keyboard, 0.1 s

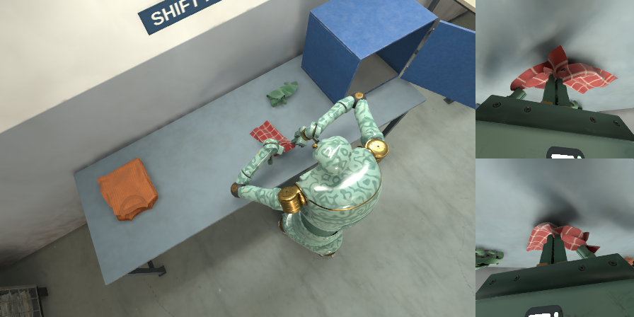R 179 1433 696, -46 88 12, -27 -1 -96, 2. L 79 1438 664, 22 90 39, -88 0 48, 2. Base. Camera 1547, -10 92 39, 99 11 0

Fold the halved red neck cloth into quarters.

R> f5 s6 x2 L> d1 f4 s7 x2
